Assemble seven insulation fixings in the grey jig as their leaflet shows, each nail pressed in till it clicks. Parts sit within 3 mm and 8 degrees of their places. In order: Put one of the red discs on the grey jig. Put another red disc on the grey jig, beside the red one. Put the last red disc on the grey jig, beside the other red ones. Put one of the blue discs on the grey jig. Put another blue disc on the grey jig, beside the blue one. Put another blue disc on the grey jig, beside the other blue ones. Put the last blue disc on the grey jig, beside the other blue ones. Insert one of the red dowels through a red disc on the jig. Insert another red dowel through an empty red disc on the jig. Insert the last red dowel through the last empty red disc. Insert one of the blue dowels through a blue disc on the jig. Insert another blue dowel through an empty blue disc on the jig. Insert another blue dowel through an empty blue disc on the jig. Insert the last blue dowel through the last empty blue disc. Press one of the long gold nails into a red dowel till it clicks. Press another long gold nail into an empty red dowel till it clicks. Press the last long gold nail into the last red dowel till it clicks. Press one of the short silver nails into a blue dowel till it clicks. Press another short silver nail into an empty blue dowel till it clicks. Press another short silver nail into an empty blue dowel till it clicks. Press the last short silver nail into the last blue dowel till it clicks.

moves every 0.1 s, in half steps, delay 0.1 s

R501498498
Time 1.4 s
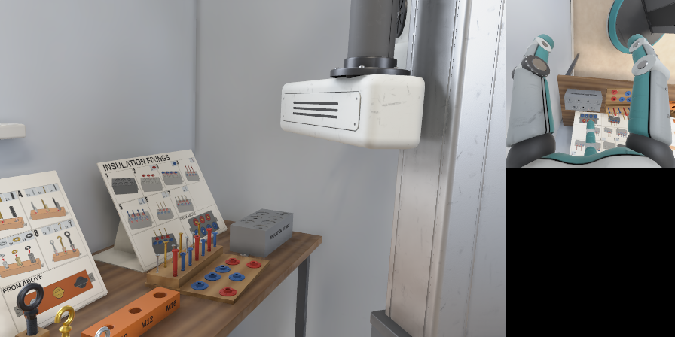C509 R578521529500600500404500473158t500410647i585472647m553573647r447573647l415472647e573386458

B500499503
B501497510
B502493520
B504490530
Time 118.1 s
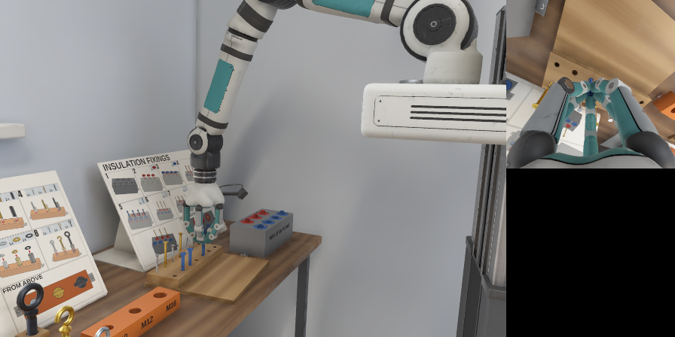C509 R471587516500600500427500431008t500487646i511496646m507509646r492510646l488495646e512434491

R500442500l506503496
R502426499t500505497r505495496
R503412501
R512406510
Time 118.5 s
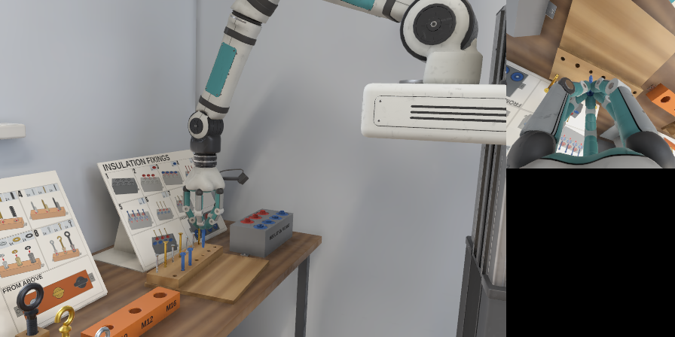C509 R471573516499600500427500431009t500487646i511496646m507510646r492511646l487496646e517421488

R524412523t500506496i493502495m494492494r505493495l508503495
R544444547t500507496i491503495m493491494r506491494l509503495
R563480570499498498500i491503494
R573498579499496498500i491503495l510503495
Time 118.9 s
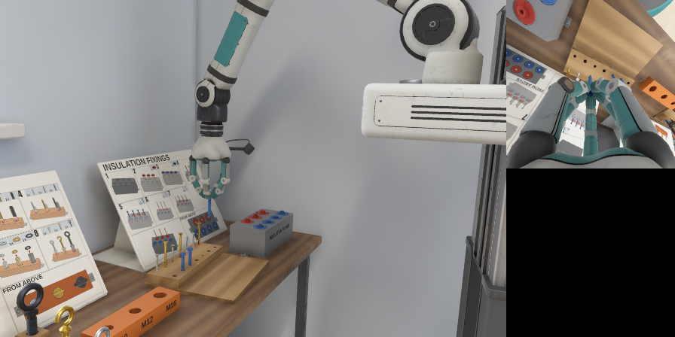C509 R476558521499600500427500431009t500488646i511496645m507510646r493510646l488496645e525412488

R571498580t500505498i495502497m496494496r504495497l506502497
R573498579500498500500
R573498579502498499500
R572500577502496499500t500505497
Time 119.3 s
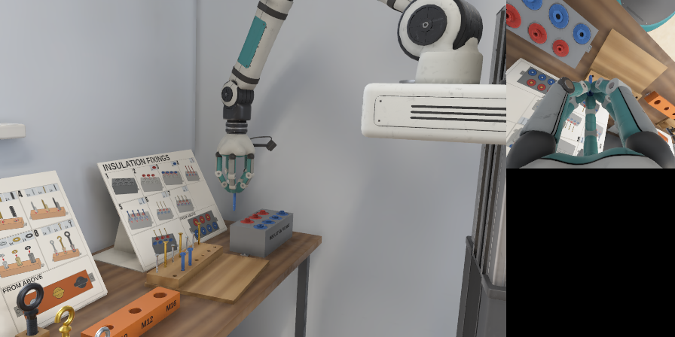C509 R494558541500600499429499429009t500487646i511496646m507510646r492511646l487496646e535412500

R572500577i494502497r505494496
R572498575500498500500
R568498572
R560498563502498499500
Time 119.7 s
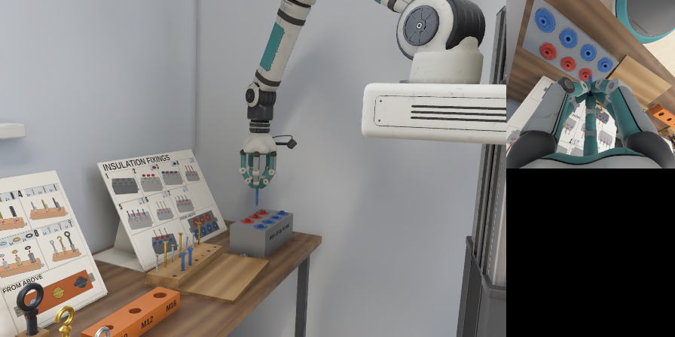C509 R509558558499600499431499428009t500488646i512496646m507510646r492511646l487496646e544414509

R550498552
R535502536
R524504523
R512502510
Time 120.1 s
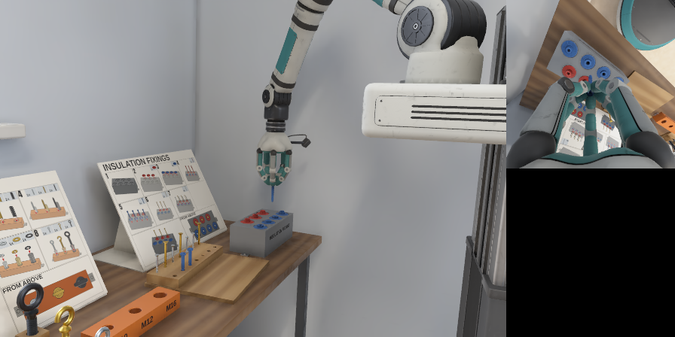C509 R518558568500600500431499427009t500487646i512496646m507510646r492511646l487496646e548415512

hold
hold
Ri495501497l506503497
hold
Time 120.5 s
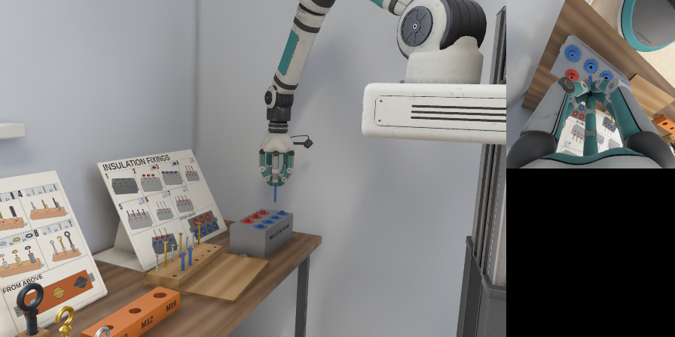C509 R519559569500600500431500427009t500487646i512496646m507510646r492511646l487496646e549416513

hold
hold
hold
R500498496
hold
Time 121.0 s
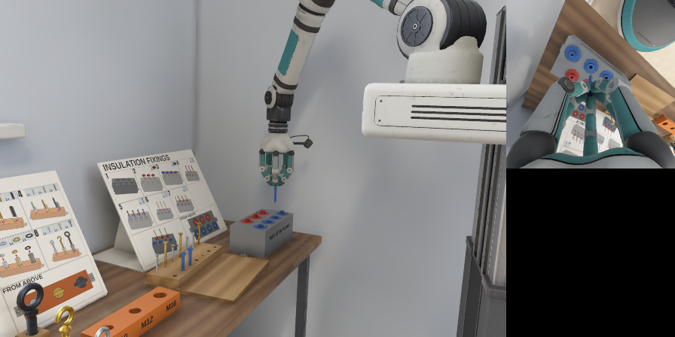C509 R519559569500600500431500427009t500487646i512496646m507510646r493511646l487496646e549416513

hold
hold
R504518499
R507538497
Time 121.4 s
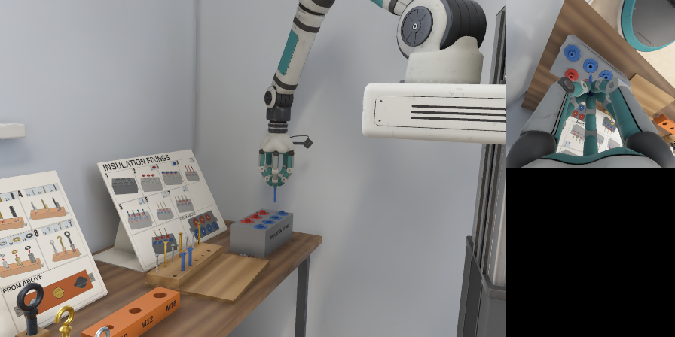C509 R519560569500600500431500427009t500487646i512496646m507510646r493511646l487496646e549417514

R507544497
R504540499
R501534497
R501526497
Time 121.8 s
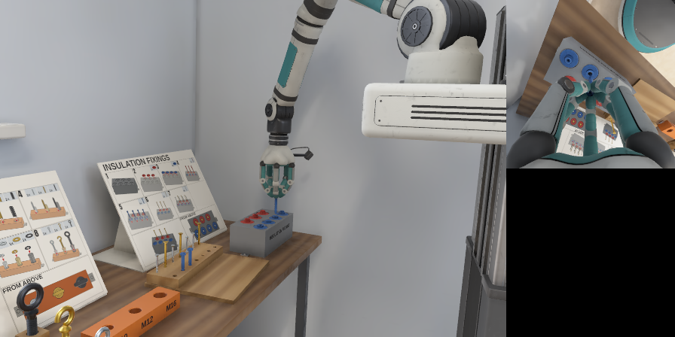C509 R520569569500600500431500427009t500487646i512496646m507510646r493511646l487496646e547422517

R502526499
R502530499
R502538499
R502544499
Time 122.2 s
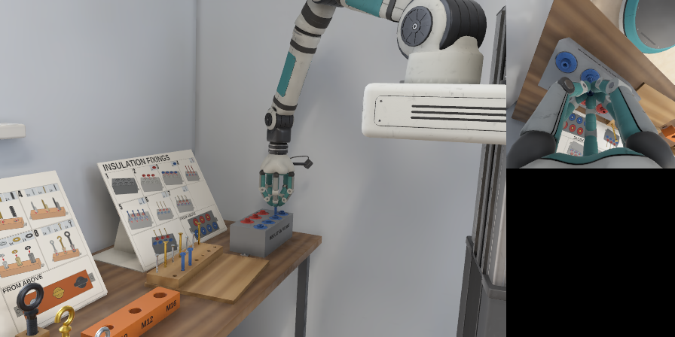C509 R520577569500600500431500427009t500487646i512496646m507510646r493511646l487496646e546429520

R502538499
R501528497
R501514497
R501502497i496502498m495494496l507502496
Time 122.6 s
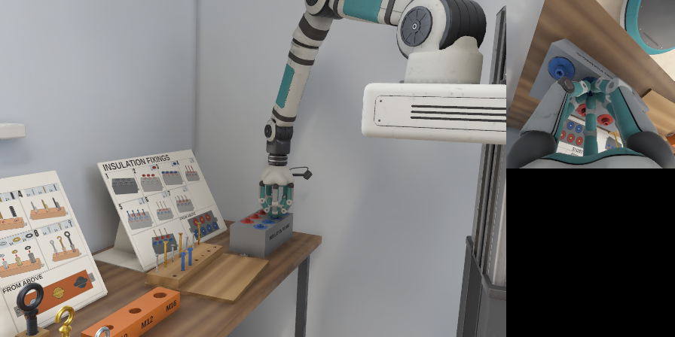C509 R520584569500600500431500427009t500487646i512496645m507510646r493511646l487496646e545434522

Rt500506496i495502497m494493495r505493495l508502495
Rt500507496i494503497m494492494r506492494l509503495
Rt500508496i492503496m493491494r507491494l510503494
Rr506491494
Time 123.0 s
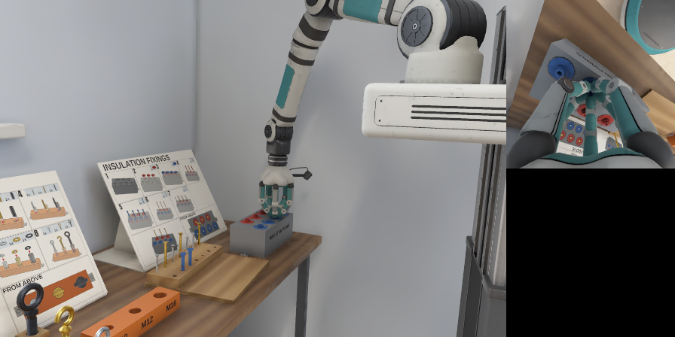C509 R520584569500600500431500427008t500488645i512496645m507510646r493510645l488496645e545434522

Rt500506497i494502497m495493495r505494496l507502496
Rt500502499i498501499m498498499r502498499l502501499
Rt500499500i501500500m501500500r500501500l499500500
Rm500501500
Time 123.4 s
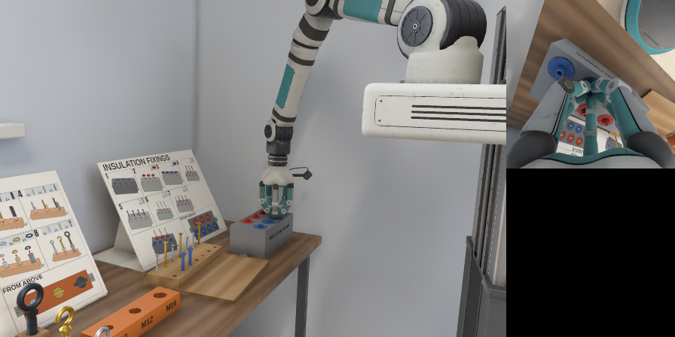C509 R520584569500600500431500427010t500487646i512496646m508510646r492511646l487496646e545434522

Rt500499500i501500500m501501500r500500499l499500500
Rt500499500i501500500r499501500
Rt500497500i503499500m502502500r498502500l497499500
Rt500493500i507498500m504506500r496505500l494498500
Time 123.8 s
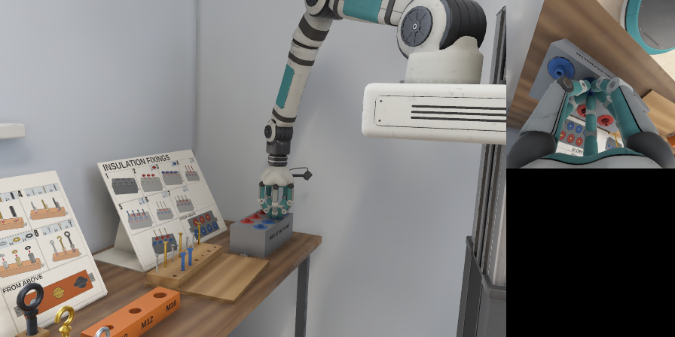C509 R520584569500600500431500427013t500485646i513496646m509511646r491512646l486495646e545434522

Ri507498500m504506500l494498500
Ri505498501
R501494497t500499501i502499501m501502501r499501501l499499501
R501474497l500500501
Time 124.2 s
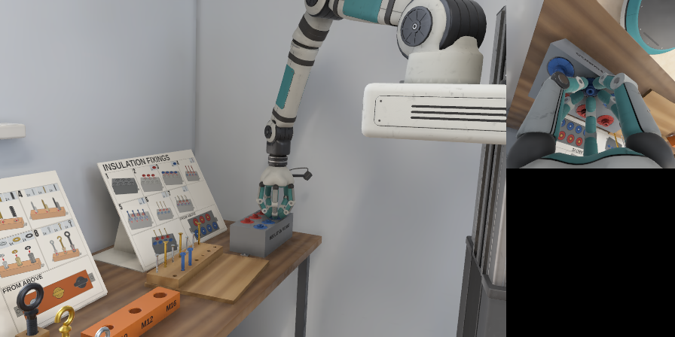C509 R520584569500600500431500427025t500479646i520493646m512517646r488517646l480494646e545434522

R495452493
R478446472
R460456447500498500500
R445474429500492500500
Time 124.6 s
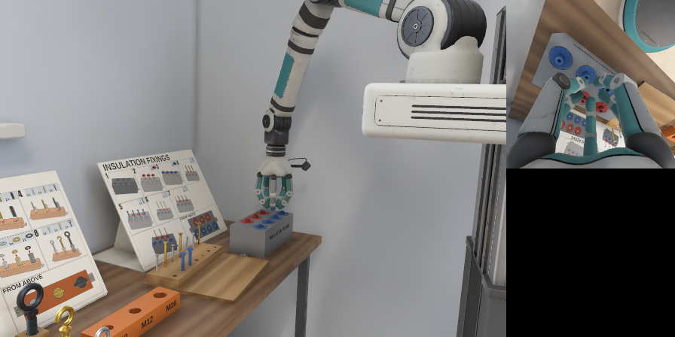C509 R517575565500600500431500427025t500479647i520493647m512517647r488516647l480494647e545427518

R440490420500488500500
R436498417500486500500
R436498417498484501500
R436498417498484501500
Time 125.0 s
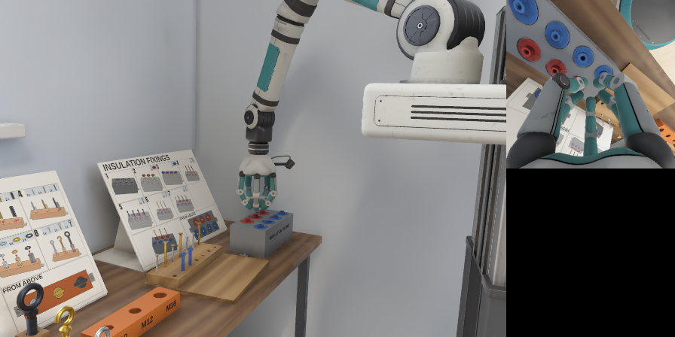C509 R503573548500600500438500421025t500479647i520493647m512517647r488516647l480494647e536422509

R438498417500486500500
R436498417500486500500
R436498417498486501500
R436498417499486503500
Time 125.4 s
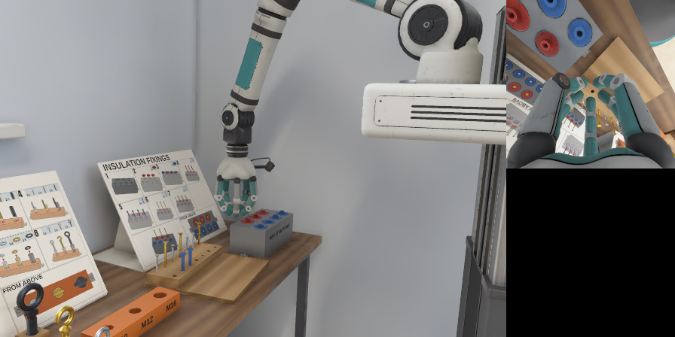C509 R487573528501600500449500414025t500479647i520493647m512517647r488516647l480494647e524420497

R438498417499484503500
R437498419500486500500
R438498421500486500500
R444498425498490501500
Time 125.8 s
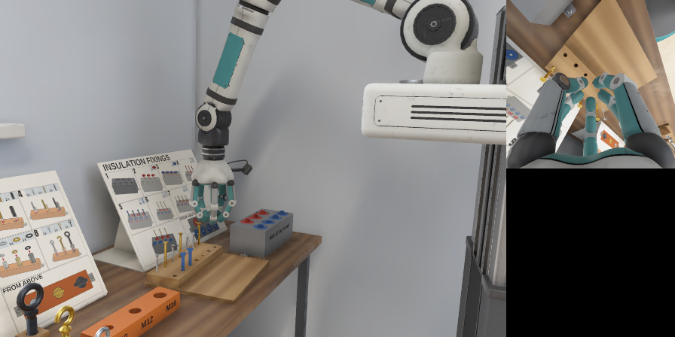C509 R473573510500600501459501409025t500479647i520493647m512517647r488516647l480494647e516421485

R451498433498494501500
R462498450
R474498467
R487498483
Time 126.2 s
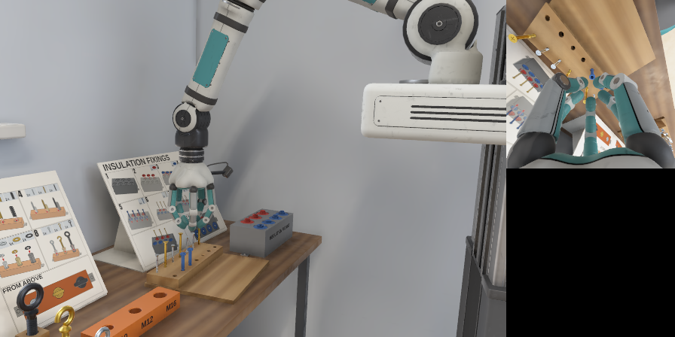C509 R464573499500600500461500408025t500479647i520493647m512517647r488516647l480494647e512422479

hold
hold
hold
hold
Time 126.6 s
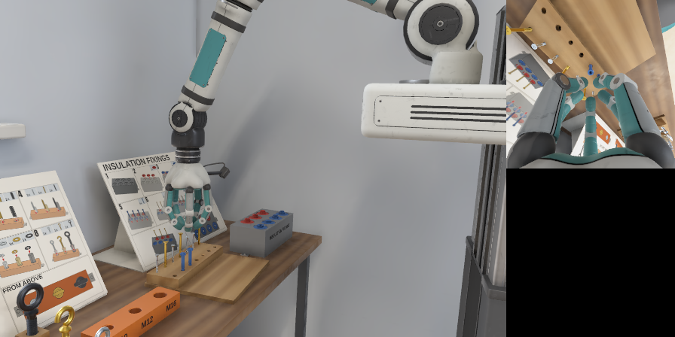C509 R463573498500600500461500408025t500479647i520493647m512517647r488516647l480494647e511422477

hold
R505498502
hold
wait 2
R506524504
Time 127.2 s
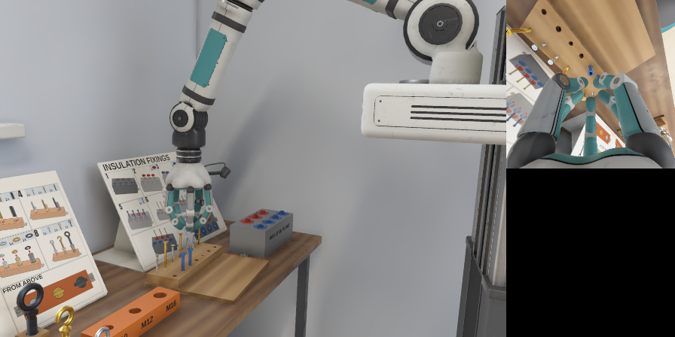C509 R463573498500600500461500408025t500479647i520493647m512517647r488516647l480494647e512422478

R511550506
R511560506
R507554506
R505540502
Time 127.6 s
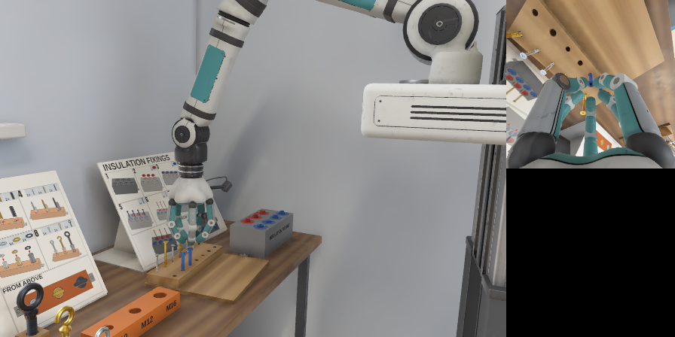C509 R465583499500600500461500408025t500479647i520493647m512517647r488516647l480494647e509429480

R503524501
R502510499
hold
hold
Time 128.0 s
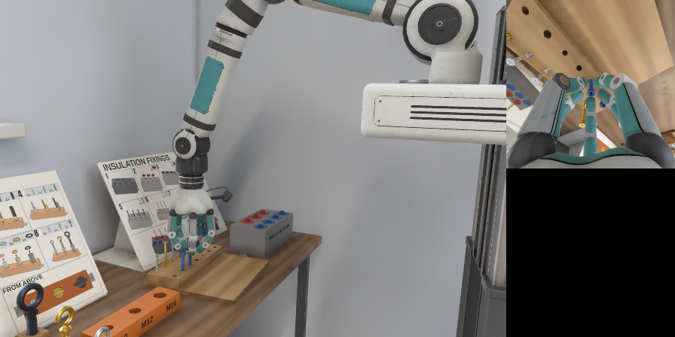C509 R465588499500600500461500408025t500479647i520493647m512517647r488516647l480494647e507434481

Rt500503500i499501500m499498500r501498500l502501500
R503498501t500506500i496502500m497495500r503496500l505502500
Ri495502500r503496500
Rt500506500m496495500r503496500l505502500
Rt500505500i495501500m496495500r503495500l506502500
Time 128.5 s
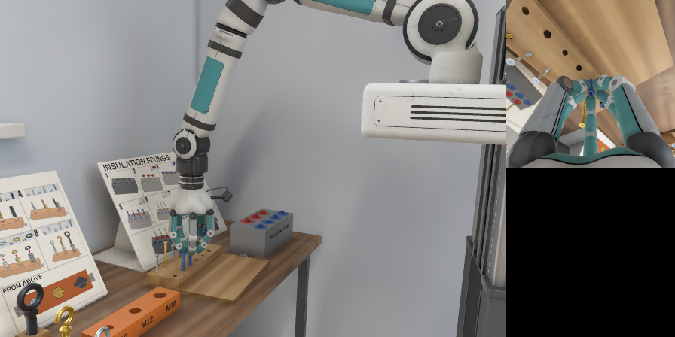C509 R465588499500600500461500408015t500485647i516495647m509513647r491513647l485495647e507434481

Ri495501500r503496500
Rt500503498i497501498m497496497r502497498l504501498
Rt500506495i493502495m494492493r505493494l507502494
R503498501l507502494
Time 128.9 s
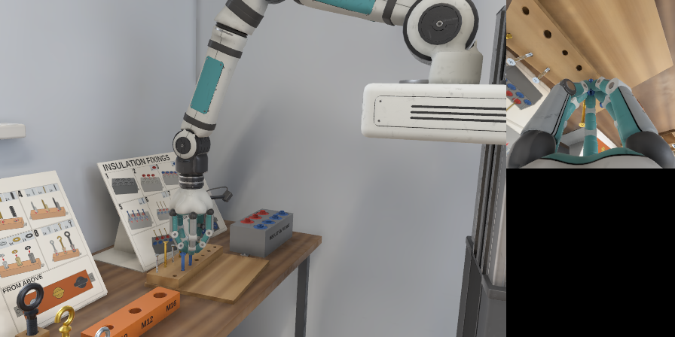C509 R465588499500600500461500408010t500487647i513496646m508511647r492511647l488496647e507434481

R503488501t500506496l507502495
R503474501t500508496i492503496m493491494r506492495l509503495
R502456499
R502440499r506492495l510503495
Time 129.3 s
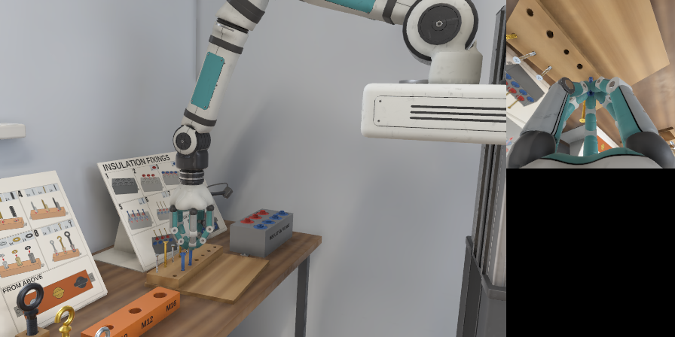C509 R465583499500600500461500408009t500488646i512495645m508510646r493510646l488497645e509430480

R503422501i492504495r505491494l509502495
R503408503m492491493
R514406514500504500500
R527416530500508500500
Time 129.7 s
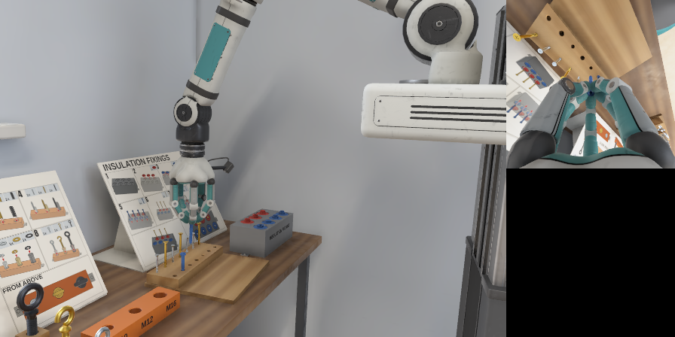C509 R466564500500600500460500408008t500488646i512496645m508510646r493510646l488497646e516415478

R547450555500512500500
R564482576499516498500
R571498584499516498500
R571500584500516500500
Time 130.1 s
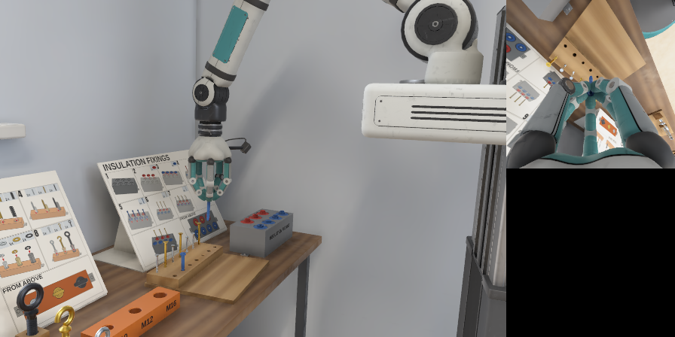C509 R478558515500600500450500413008t500488646i512496645m508510646r493510646l488496646e525409485

R571498584500516500500
R572498582500518500500
R572498582502518499500
R572498582502516499500
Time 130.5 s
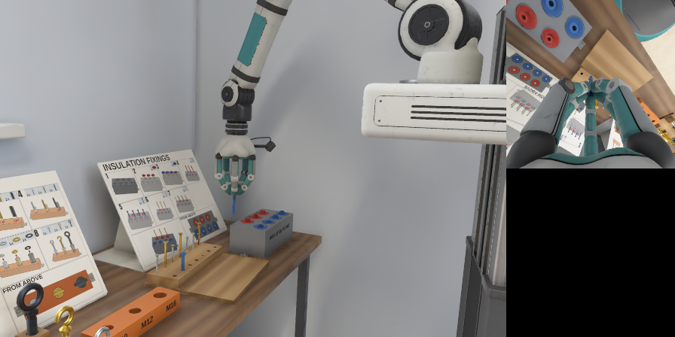C509 R494558533499600500439499421008t500488646i512496645m508510646r493510646l488496646e533409495

R570500582500516500500
R567500579500516500500
R559498570502510499500
R549498554
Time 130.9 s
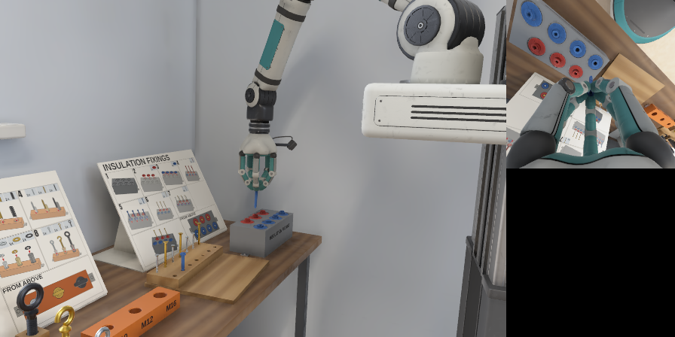C509 R508558550499600500431499427008t500488646i512496645m508510646r493510646l488496646e542411504

R536502538
R525504525
R511502513
Rt500509495i493503496l509502495
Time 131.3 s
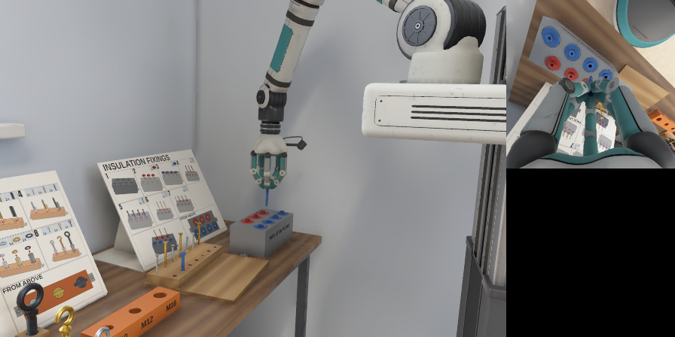C509 R513559557499600500431500427008t500488646i512496645m508510646r493510646l488496646e545412508

hold
hold
hold
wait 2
R500498496
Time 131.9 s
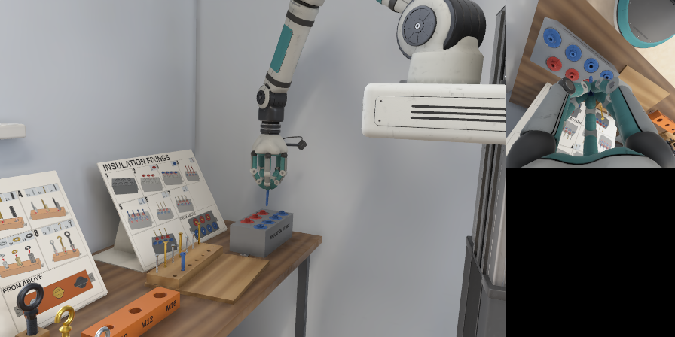C509 R513559557500600500431500427008t500488646i512496645m508510646r493510646l488496646e545412508

hold
hold
hold
R508516499
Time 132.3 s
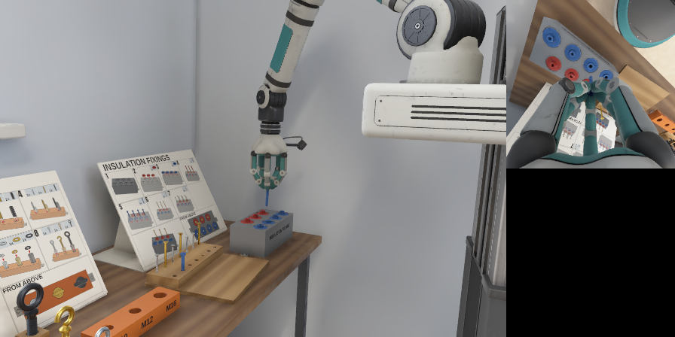C509 R513559557500600500431500427008t500488646i512496645m508510646r493510646l488496646e545412508

R515536499
R513544499
R506540500
R503534497
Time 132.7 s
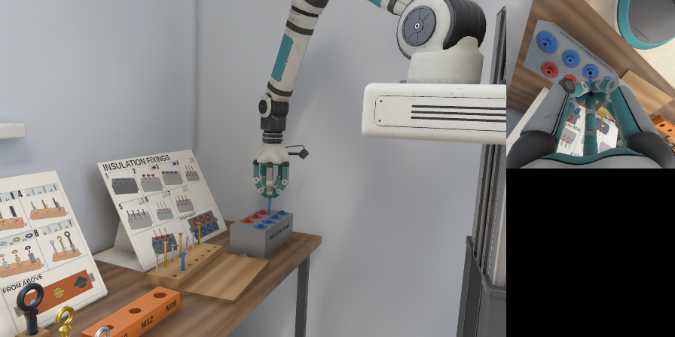C509 R515568557500600500431500427008t500488646i512496645m508510646r493510646l488496646e543418512

R501528497
R500526500
R499532498
R499540498
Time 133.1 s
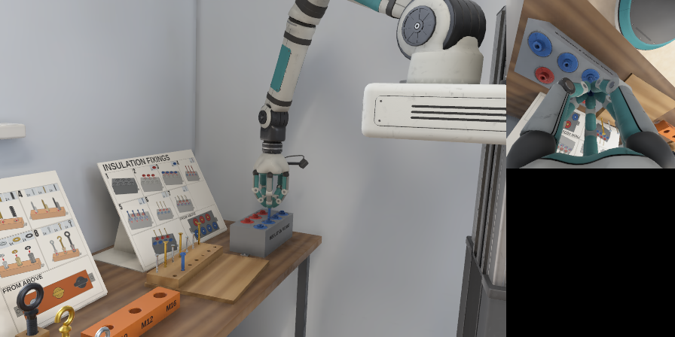C509 R515575557500600500431500427008t500488646i512496645m508510646r493510646l488496646e542423514

R497544499
R499538498
R499526498
R502512499
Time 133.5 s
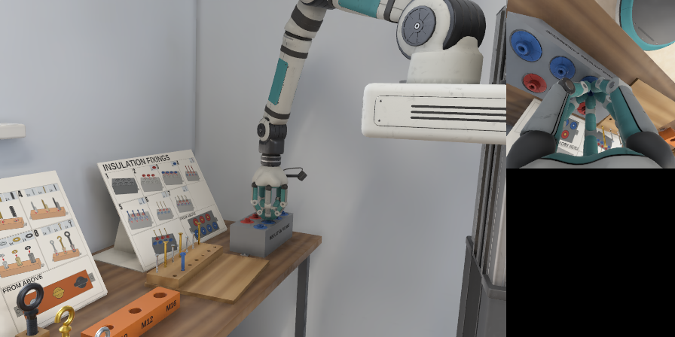C509 R514583557500600500431500427008t500488646i512496645m508510646r493510646l488496646e540430517

hold
hold
R501500497
Rt500507496i495502497m495494496r504493496l506501497
Rt500502499i498501499m498498499r501498499l502501499
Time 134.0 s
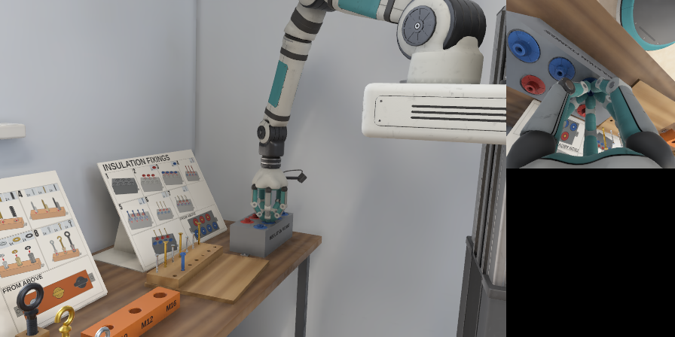C509 R514584557500600500431500427008t500488646i512496645m507510646r493510646l488496646e540430517

Rt500499500i501500500m500501500r500501500l499500500
hold
Rt500499500i501500500m500501500r500501500l499500500
Rt500499500m500501500r499501500
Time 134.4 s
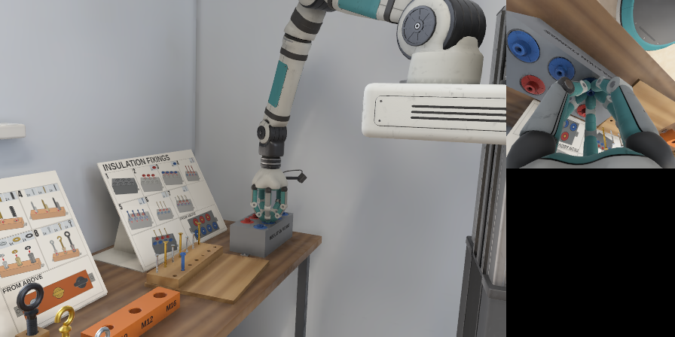C509 R514584557500600500431500427012t500486646i513495646m508511647r492511646l487496646e540430517

Rt500497500i503499500m502502500r498502500l497499500
Rt500492500i506498500m504505499r496505500l493497500
Rt500491500i506498501m504505500r496505500l492497500
Rt500495500l495498501
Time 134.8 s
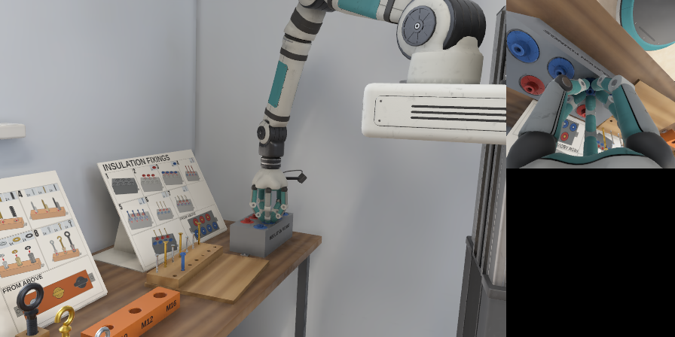C509 R514584557500600500431500427019t500482646i517494646m510514646r490514646l483495646e540430517

R502494499t500499500i501500501m501502501r499501501l499500501
R499472498t500502500
R495450491
R476448466t500501500
